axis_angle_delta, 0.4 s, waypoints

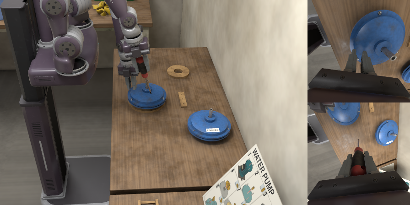R 337 -188 314, 24 0 -97, 97 -10 24, 33. L 298 1 94, 12 -6 -99, 94 -32 13, 17. Base. Camera 261 -1403 1080, 8 79 -61, 100 -9 2

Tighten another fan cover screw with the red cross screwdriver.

right position: -0.7 3.8 0.3; rotation: -0.20 0.07 0.98 50.3; gripper: 0.1
left position: 1.0 3.4 1.0; rotation: -0.20 -0.06 0.98 37.1
base: 0.0 0.0 0.0
